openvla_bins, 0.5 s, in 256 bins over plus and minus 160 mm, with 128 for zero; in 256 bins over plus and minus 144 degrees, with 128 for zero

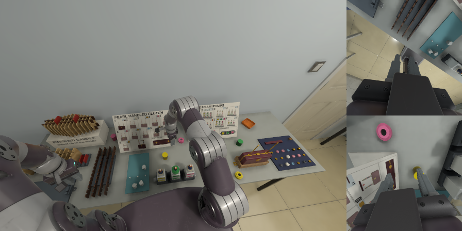R -17 174 902, 0 68 73, 33 69 -65, 60. L -439 287 570, 0 69 72, 85 -38 36, 22. Base. Camera 912, 0 -69 -72

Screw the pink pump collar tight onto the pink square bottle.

181 99 170 128 118 117 163 128 128 128 128 128 128 60 128 128 128
